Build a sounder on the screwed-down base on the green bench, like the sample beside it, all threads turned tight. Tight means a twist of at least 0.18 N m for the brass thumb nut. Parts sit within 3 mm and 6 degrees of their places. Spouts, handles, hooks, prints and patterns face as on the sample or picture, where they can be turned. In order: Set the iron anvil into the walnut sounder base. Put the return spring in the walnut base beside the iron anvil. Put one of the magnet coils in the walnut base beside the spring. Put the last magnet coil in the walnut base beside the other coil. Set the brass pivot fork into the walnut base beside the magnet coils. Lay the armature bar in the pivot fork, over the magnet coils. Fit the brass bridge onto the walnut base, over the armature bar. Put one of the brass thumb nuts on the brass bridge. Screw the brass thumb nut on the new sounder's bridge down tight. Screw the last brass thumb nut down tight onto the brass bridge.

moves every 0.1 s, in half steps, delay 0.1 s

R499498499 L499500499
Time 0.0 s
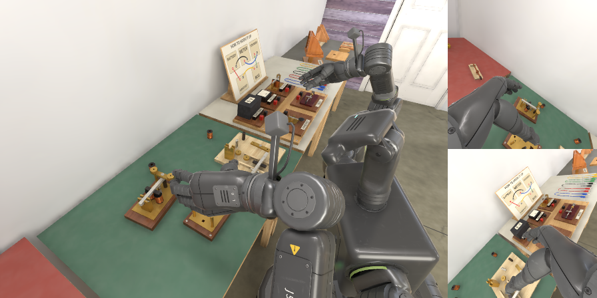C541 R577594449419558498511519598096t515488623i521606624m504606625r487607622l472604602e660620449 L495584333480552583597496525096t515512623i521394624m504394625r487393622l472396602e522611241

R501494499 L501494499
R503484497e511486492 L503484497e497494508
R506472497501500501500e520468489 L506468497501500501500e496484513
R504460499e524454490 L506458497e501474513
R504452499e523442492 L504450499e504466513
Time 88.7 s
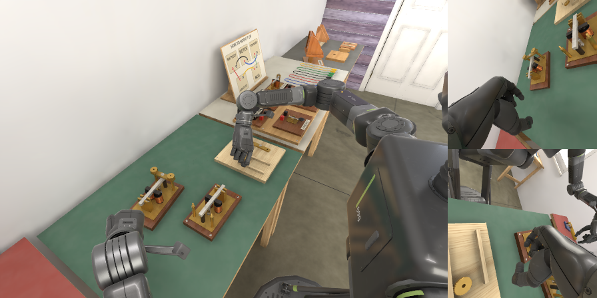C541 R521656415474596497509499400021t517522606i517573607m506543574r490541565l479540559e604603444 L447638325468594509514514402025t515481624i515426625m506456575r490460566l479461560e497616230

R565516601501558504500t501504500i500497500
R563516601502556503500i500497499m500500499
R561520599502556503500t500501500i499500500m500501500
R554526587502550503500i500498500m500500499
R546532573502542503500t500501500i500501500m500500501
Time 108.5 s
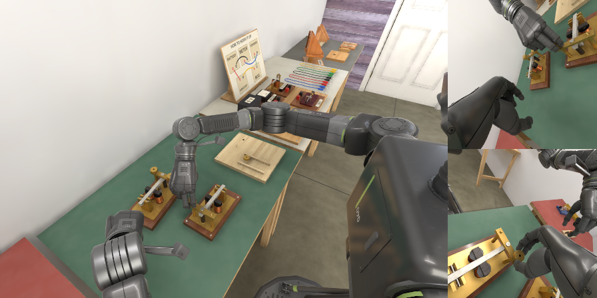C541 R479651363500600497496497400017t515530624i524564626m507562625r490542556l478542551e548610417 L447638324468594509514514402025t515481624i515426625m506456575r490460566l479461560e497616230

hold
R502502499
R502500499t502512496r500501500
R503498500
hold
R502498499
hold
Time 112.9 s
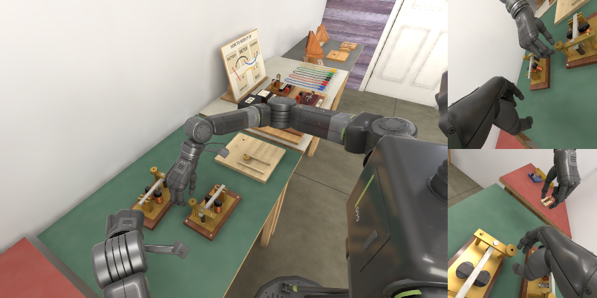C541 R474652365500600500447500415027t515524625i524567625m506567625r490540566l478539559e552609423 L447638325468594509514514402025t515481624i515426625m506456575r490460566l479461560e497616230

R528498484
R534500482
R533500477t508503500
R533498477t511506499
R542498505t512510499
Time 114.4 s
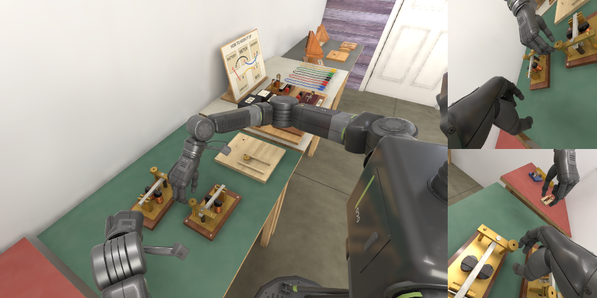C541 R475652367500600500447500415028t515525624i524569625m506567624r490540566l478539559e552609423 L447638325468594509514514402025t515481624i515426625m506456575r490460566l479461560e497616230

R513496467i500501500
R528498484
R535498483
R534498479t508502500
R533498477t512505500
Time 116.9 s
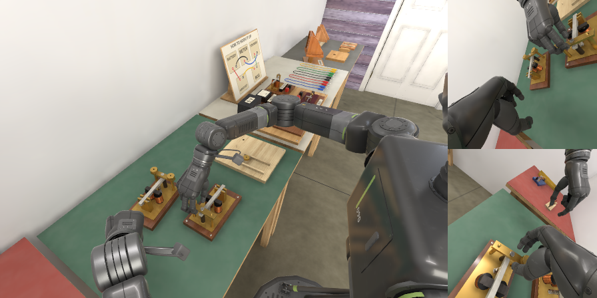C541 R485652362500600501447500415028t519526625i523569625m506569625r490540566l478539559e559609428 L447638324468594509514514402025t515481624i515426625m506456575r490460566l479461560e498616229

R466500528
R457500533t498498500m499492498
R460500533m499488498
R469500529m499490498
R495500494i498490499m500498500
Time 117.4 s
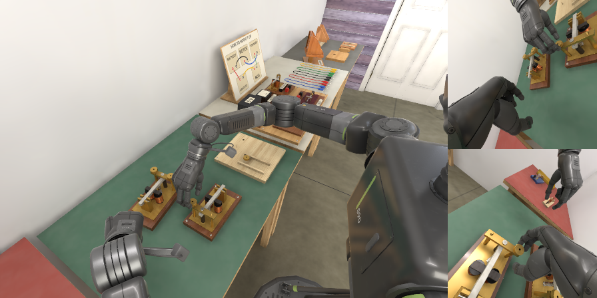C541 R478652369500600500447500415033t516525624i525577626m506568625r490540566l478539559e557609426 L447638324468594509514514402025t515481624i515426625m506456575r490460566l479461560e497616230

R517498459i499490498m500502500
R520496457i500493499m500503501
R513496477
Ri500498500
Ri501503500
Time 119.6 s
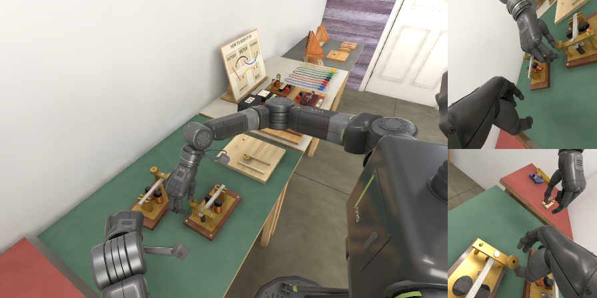C541 R476653360499600501447500415033t506521624i524569626m506569626r490540566l478539559e553609423 L447638324468594509514514402025t515481624i515426625m506456575r490460566l479461560e497616230

R534498476t513507500
R545498503t515512500
R550498535t511515498
R525498546t502504499
R492500532t497498500
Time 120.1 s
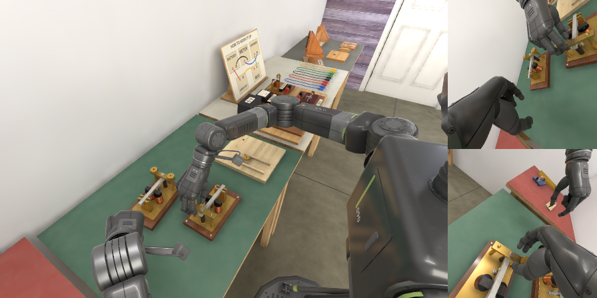C541 R485652361500600500447500415027t519527624i524569626m506569626r490540566l478539559e559609428 L447638324468594509514514402025t515481624i515426625m506456575r490460566l479461560e498616229

R466500528t495496501m500498499
R456500531m499494498
R460500533t498498500m499490497
R467498526i498495499m499492498
R469498486i498491498m500499500e470490478
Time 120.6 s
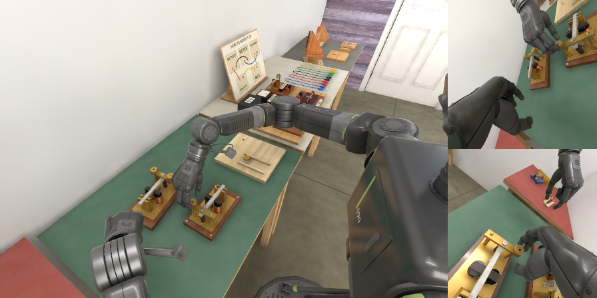C541 R477653368500600500447500415032t515525624i525576627m506568624r490540566l478539559e556610425 L447638324468594509514514402025t515481624i515426625m506456575r490460566l479461560e497616230

R474496447i498492498
R493496445i500499500m500502501
R514498469
R528498484
R534498482t504502500i500501500
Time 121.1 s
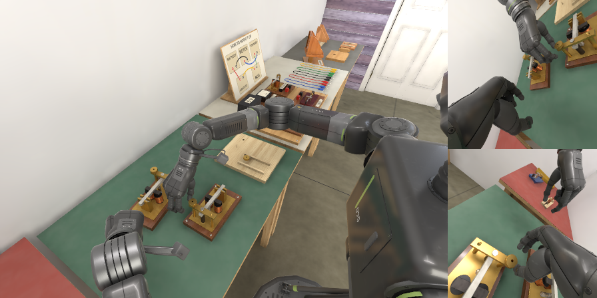C541 R475652361500600501447500415031t509522624i524569625m506569625r490540566l478539559e552609422 L447638324468594509514514402025t515481624i515426625m506456575r490460566l479461560e497616230

R533498477t509503501
R533498477t513506501
R545498503t514512500
R549498538t509514498
R525500546t500503499
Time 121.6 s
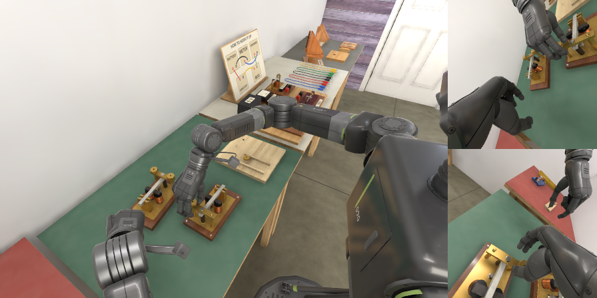C541 R484652360500600501447500415029t518525625i523569625m506569625r490540566l478539559e559609428 L447638324468594509514514402025t515481624i515426625m506456575r490460566l479461560e498616229

R490500533t496498500
R466500528
R456500531m499493498
R462498532m499490497
R467498526i499495499m499492498e480490487
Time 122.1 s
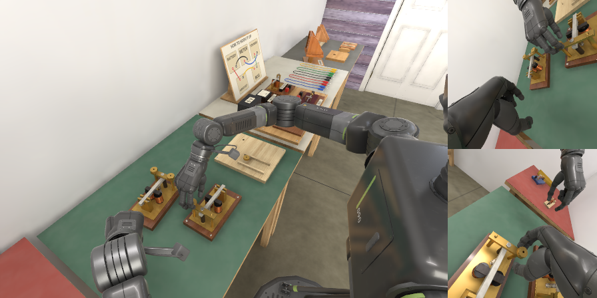C541 R480653366500600500447500415034t516525624i525574626m507574626r490540566l478539559e558610427 L447638324468594509514514402025t515481624i515426625m506456575r490460566l479461560e497616230

R469498486i499491499m500499500
R473498445i499492499m500501501
R493496445i500498500m500502501
R514496469i500501500
R528496484m500501500
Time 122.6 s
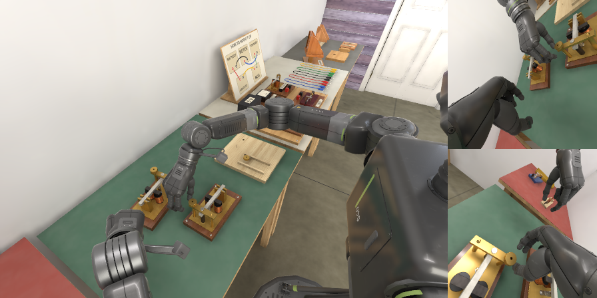C541 R474653361500600501447500415030t513523624i524567625m506568625r490540566l478539559e552609422 L447638324468594509514514402025t515481624i515426625m506456575r490460566l479461560e497616230

R534498482
R534498476t508503500i500501500
R534498476t512506500
R545498503t514511500
R549498538t509513499
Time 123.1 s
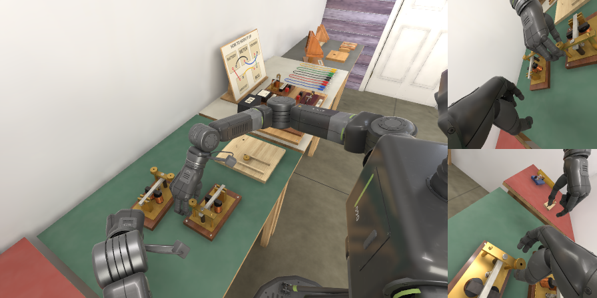C541 R480653359500600500447500415038t512516625i524569625m506569625r490540566l478539559e554609424 L447638325468594509514514402025t515481624i515426625m506456575r490460566l479461560e497616230

R525498546t501504500e535494529
R490498533t497499500
R465500527t496497500
R456500531m499494498
R462500532m499490498
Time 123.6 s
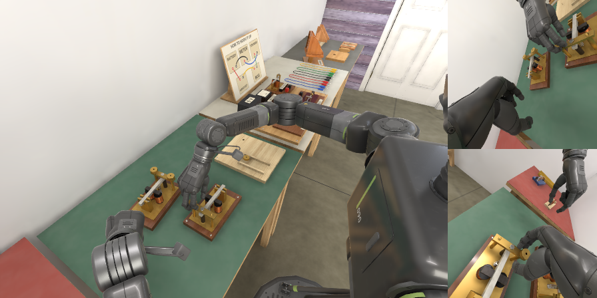C541 R482652366500600500447500415034t516525624i524571625m507576627r490540566l478539559e558609427 L447638324468594509514514402025t515481624i515426625m506456575r490460566l479461560e497616230

R467498526t499500500i499495500m499492498
R469498486i498491499m500499500
R474498447i499492499
R493496445i500498500m500502501
R514496469i500501500
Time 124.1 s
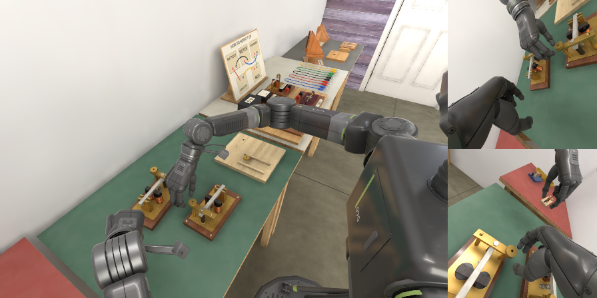C541 R473653363500600500447500415028t515524624i523567625m506568625r490540566l478539559e551609421 L447638325468594509514514402025t515481624i515426625m506456575r490460566l479461560e497616230

R528496484m500501500e510494510
R534498482t504502500
R533498477t509502500i500501500
R534498476t513506500
R545498503t514511500
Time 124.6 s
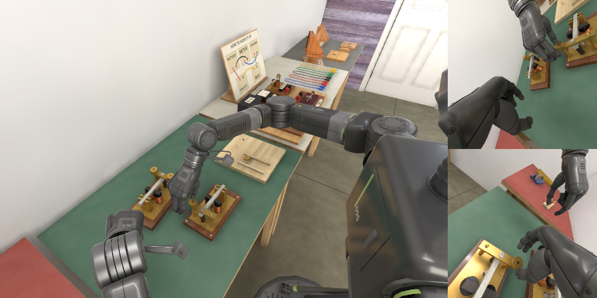C541 R478653360500600501447500415038t506516624i523569625m506569625r490540566l478539559e554608424 L447638325468594509514514402025t515481624i515426625m506456575r490460566l479461560e497616230

R548498536t509513499
R524498547t500503500
R491498535t496499500
R466500528t495497500
R458500530m499493499
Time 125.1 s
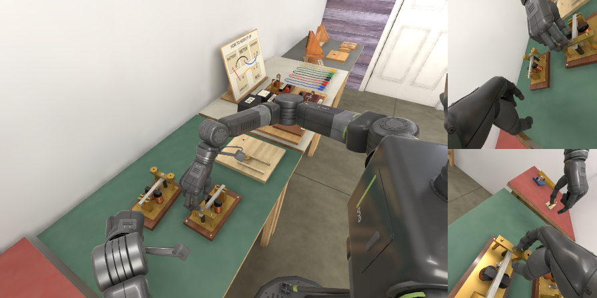C541 R484652365500600500447500415032t517526624i523569625m507577627r490540566l478539559e559609428 L447638324468594509514514402025t515481624i515426625m506456575r490460566l479461560e498616230

R460500531m499489498
R468498527m499491498
R494498492i498491499m500498499e488492494
R515496458500496500500i499493499m500502500
R518496458500474500500i500495499
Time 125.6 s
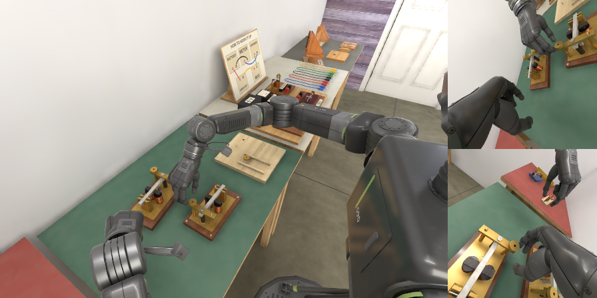C541 R477653367500600500447500415029t515524624i523571626m506567625r490540566l478539559e555608425 L447638325468594509514514402025t515481624i515426625m506456575r490460566l479461560e497616230

R511496479500452500500
R502498496500462500500i500501500
hold
hold
Ri500502500
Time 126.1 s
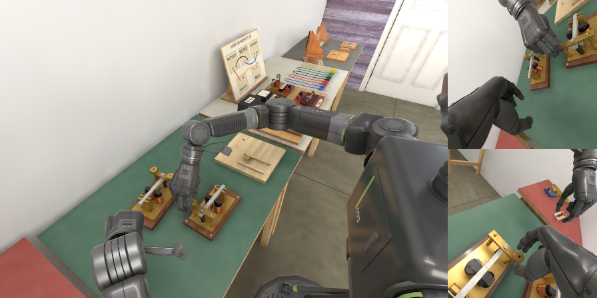C541 R479653363500600500468500405029t515524624i523568625m506569625r490540566l478539559e552609422 L447638324468594509514514402025t515481624i515426625m506456575r490460566l479461560e497616230

hold
hold
hold
R501498502
hold
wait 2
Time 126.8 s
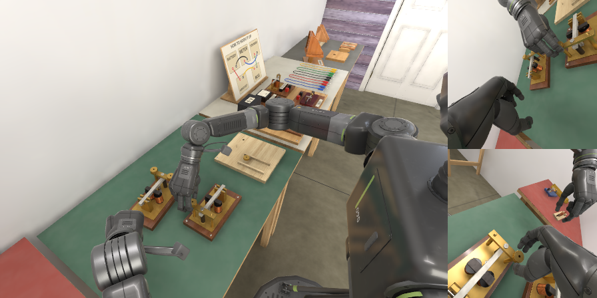C541 R479653363500600500468500405030t515524624i523570625m506569625r490540566l478539559e552609422 L447638324468594509514514402025t515481624i515426625m506456575r490460566l479461560e497616230

R506498501i500501500
R508498501t500506499i500498500m500498500r500500499
Rt500502500i500499500r499500500
Rt500504500i500497500m500496500
R503498500500498500500i500497501m500496501
Rt500503500m500496500
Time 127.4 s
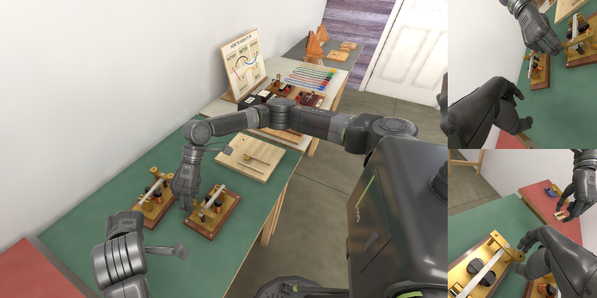C541 R479653363500600500468500405024t515528624i523568625m506566625r490540566l478539559e552609422 L447638324468594509514514402025t515481624i515426625m506456575r490460566l479461560e497616230

Rt500503500i500496500m500495500r501500500
Rt500498501i500494500m500499500
Rt500498500i500494500
Ri500494500
Rt501513497i499495498m500493498r500500499l501500499
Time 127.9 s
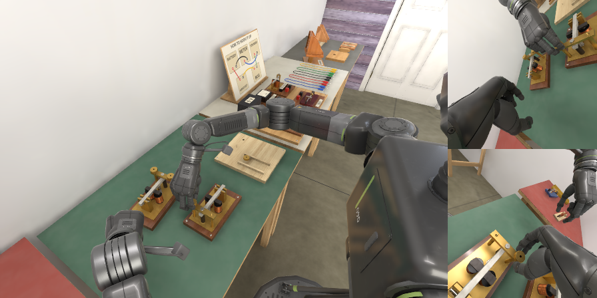C541 R480652363500600500469500405021t515527624i524562626m506564626r490540566l478539559e552609422 L447638324468594509514514402025t515481624i515426625m506456575r490460566l479461560e497616230

Rt502522494i499491496m500489496r500500497l501500497
Rt501516496i499494497m500492497
R501498502500502500500t501517495i499492497m499491496r500500497l501500497
R503498500500514500500t501519494i498490497m499490496r500500497l501501498
R503498500501526502500t502521493i498490496m499489495l500501498
